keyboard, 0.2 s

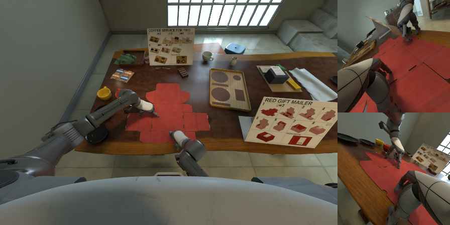R 25 751 260, -23 97 5, -38 -14 91, 26, tips 15 21 121, 17 80 123, 7 47 80, -11 44 71. L -138 743 446, 0 100 0, -100 0 1, 75, tips 9 11 132, 15 -113 134, 7 -47 80, -11 -44 72. Base. Head 0 57. Camera 757, 0 84 54, 100 0 0

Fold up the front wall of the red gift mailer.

R> w9 L> x3 index 1 3 0
